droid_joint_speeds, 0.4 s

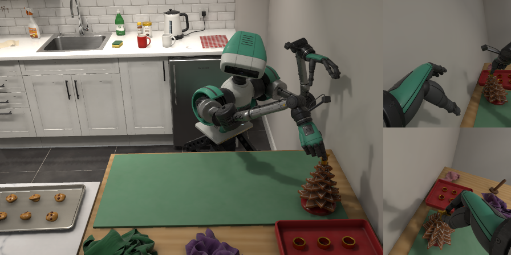R joints 119 28 -71 44 59 -79 66, 764 -285 240, 31 30 -90, 71 -71 1, 0, tips 15 38 124, 16 53 126, 6 45 63, -10 42 56, -22 41 51. L joints 95 -9 -16 102 10 -108 37, 546 4 390, 51 -38 -77, -85 -6 -53, 96, tips 15 12 123, 21 -106 124, 4 -106 125, -12 -107 122, -28 -104 102. Torso joints 166. Base. Camera 1427 -1484 1093, -66 57 -49, 66 75 -3

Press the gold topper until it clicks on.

[0.03, -0.03, 0.01, -0.04, 0.00, -0.02, -0.02, 1.00, 0.000, 0.000, 0.000, 0.000, 0.000, 0.000, 0.000, 0.000, 0.000, 0.000, 0.000, 0.000, 0.000, 0.000, 0.000, -0.01, 0.00, 0.00, 0.02, 0.00, -0.01, 0.00, 0.00, 0.000, 0.000, 0.000, 0.000, 0.000, 0.000, 0.000, 0.000, 0.000, 0.000, 0.000, 0.000, 0.000, 0.000, 0.000, 0.002, 0.000, 0.000, 0.000]
